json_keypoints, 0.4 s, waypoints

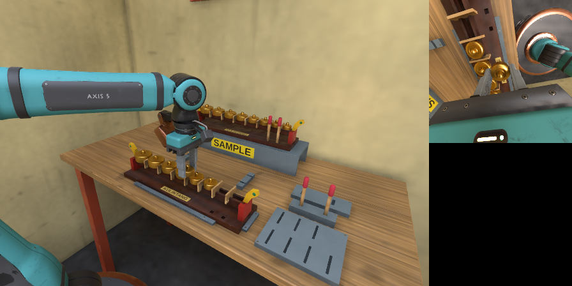R 413 -12 141, 0 1 -100, -91 -41 0, 38. Base. Camera 180 -533 479, 48 78 -41, 85 -52 1
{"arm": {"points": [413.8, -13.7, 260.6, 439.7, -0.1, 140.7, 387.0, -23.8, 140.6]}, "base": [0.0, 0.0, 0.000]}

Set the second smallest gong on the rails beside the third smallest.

{"arm": {"points": [495.1, -70.0, 236.8, 517.1, -60.2, 116.8, 472.5, -80.2, 116.9]}, "base": [0.0, -1.0, 0.000]}
